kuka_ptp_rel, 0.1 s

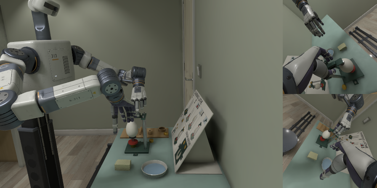R joints 55 48 -51 91 98 -81 -57, 532 -203 1032, 0 0 -100, -2 100 0, 96, tips 15 -12 123, 21 106 124, 4 106 125, -13 107 122, -28 104 102. L joints 52 31 -58 99 73 -67 -24, 521 29 998, 3 -3 -100, -23 97 -4, 34, tips 15 -22 125, 24 -70 126, 7 -71 125, -10 -41 58, -22 -40 53. Torso joints 800. Base. Camera 853 -913 1340, -30 93 -24, 95 29 -6

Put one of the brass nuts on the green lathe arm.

L: GRIP(36.5)
L: SET_little({little_x 0.7, little_y 1.0, little_z 1.3})
